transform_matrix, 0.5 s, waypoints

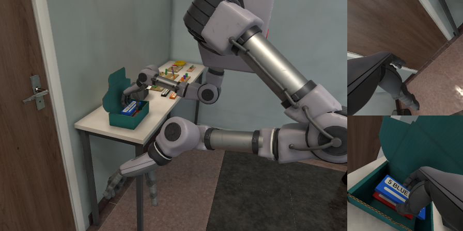R 496 -249 74, 0 0 -100, 100 8 0, 45, tips 15 15 125, 23 75 125, 5 75 125, -13 75 121, -33 70 110. L 167 364 135, -3 33 -94, -100 -1 2, 96, tips 15 12 123, 26 -105 124, 5 -106 125, -16 -106 122, -40 -102 103. Base. Camera -56 788 624, 26 -85 -45, -95 -31 5
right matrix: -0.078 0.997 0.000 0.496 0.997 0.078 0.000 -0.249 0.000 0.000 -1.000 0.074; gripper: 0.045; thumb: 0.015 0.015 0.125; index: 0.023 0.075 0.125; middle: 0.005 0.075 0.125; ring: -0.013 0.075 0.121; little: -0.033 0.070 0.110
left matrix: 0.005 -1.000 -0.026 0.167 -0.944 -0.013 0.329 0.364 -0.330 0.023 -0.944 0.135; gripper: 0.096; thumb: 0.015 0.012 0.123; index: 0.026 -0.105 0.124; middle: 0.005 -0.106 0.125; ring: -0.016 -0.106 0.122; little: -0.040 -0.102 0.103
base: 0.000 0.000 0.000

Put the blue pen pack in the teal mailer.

right matrix: -0.078 0.997 0.002 0.496 0.997 0.078 0.000 -0.248 0.000 0.002 -1.000 0.034; gripper: 0.030; thumb: 0.016 0.027 0.123; index: 0.022 0.069 0.124; middle: 0.005 0.072 0.124; ring: -0.013 0.074 0.121
left matrix: 0.005 -1.000 -0.026 0.167 -0.944 -0.013 0.330 0.365 -0.330 0.023 -0.944 0.135
